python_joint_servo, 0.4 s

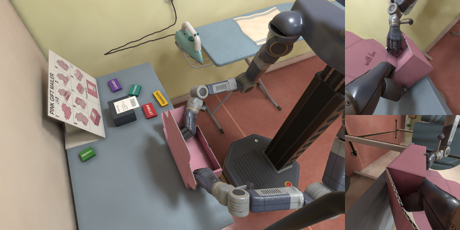R joints 43 18 -45 90 59 -53 -121, 584 -130 39, 86 3 -51, -3 100 0, 0, tips 15 43 124, 19 55 125, 5 54 125, -12 52 121, -28 51 109. L joints 35 49 -58 67 85 -68 -84, 575 97 31, 29 -21 -93, 0 97 -22, 4, tips 14 -39 122, 21 -57 124, 4 -59 124, -13 -61 122, -28 -64 110. Torso joints 543. Base. Camera 773 357 954, -20 -55 -81, -92 38 -3
right.servo_j([0.745, 0.312, -0.789, 1.573, 1.035, -0.922, -2.117])
right.gripper.move(0.000)
right.move_thumb(0.015, 0.043, 0.124)
right.move_index(0.019, 0.055, 0.125)
right.move_middle(0.005, 0.054, 0.125)
right.move_ring(-0.012, 0.052, 0.121)
right.move_little(-0.028, 0.051, 0.109)
left.servo_j([0.618, 0.848, -1.018, 1.175, 1.484, -1.191, -1.458])
left.gripper.move(0.004)
left.move_thumb(0.014, -0.039, 0.122)
left.move_index(0.021, -0.057, 0.124)
left.move_middle(0.004, -0.059, 0.124)
left.move_ring(-0.013, -0.061, 0.122)
left.move_little(-0.028, -0.064, 0.110)
torso.move(0.543)
base.move(0.000, 0.000, 0.000)

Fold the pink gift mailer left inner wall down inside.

right.servo_j([0.716, 0.348, -0.787, 1.513, 1.071, -0.887, -2.142])
right.move_thumb(0.020, 0.075, 0.107)
right.move_index(0.020, 0.033, 0.114)
right.move_middle(0.005, 0.046, 0.121)
right.move_ring(-0.012, 0.046, 0.118)
right.move_little(-0.028, 0.052, 0.109)
left.servo_j([0.680, 0.759, -1.061, 1.324, 1.310, -1.032, -1.499])
left.gripper.move(0.000)
left.move_thumb(0.019, -0.065, 0.110)
left.move_index(0.020, -0.044, 0.118)
left.move_middle(0.004, -0.053, 0.121)
left.move_ring(-0.012, -0.055, 0.120)
left.move_little(-0.028, -0.060, 0.109)
